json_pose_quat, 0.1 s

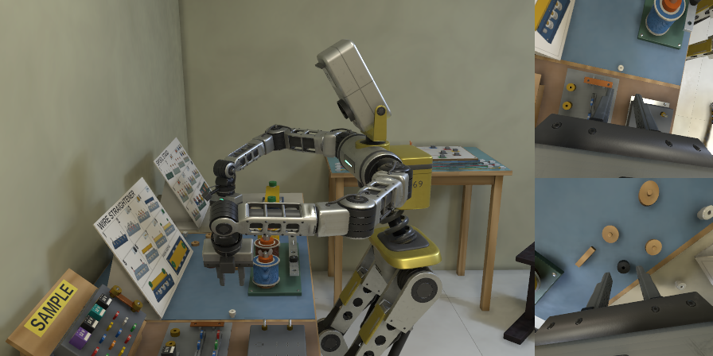R 481 -238 46, 0 0 -100, 77 -63 0, 43. L 501 380 148, -7 -41 -91, -99 17 0, 35. Base. Camera 555 1540 733, -12 -95 -28, -99 13 -2
{"right": {"position": [0.481, -0.238, 0.046], "rotation": [0.000, 0.904, 0.429, -0.001], "gripper": 0.043}, "left": {"position": [0.501, 0.380, 0.148], "rotation": [0.165, 0.630, -0.746, 0.138], "gripper": 0.035}, "base": [0.000, 0.000, 0.000]}

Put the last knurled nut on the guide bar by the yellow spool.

{"right": {"position": [0.481, -0.237, 0.029]}, "left": {"position": [0.501, 0.380, 0.147]}}
